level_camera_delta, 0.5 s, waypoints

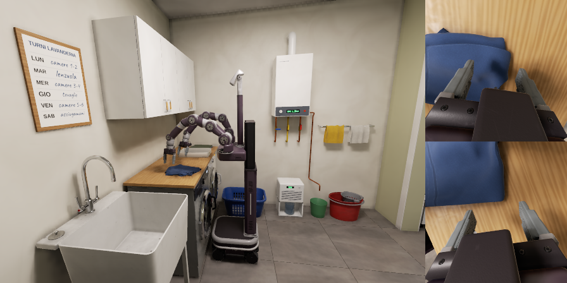R -323 482 1848, -22 86 -46, -92 -3 39, 77. L -405 500 1630, -9 98 -16, -95 -4 30, 75. Base. Camera 1484, -1 19 98, 100 3 0

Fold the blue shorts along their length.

R491504493496492503497 L499495490500500500500 B500500500
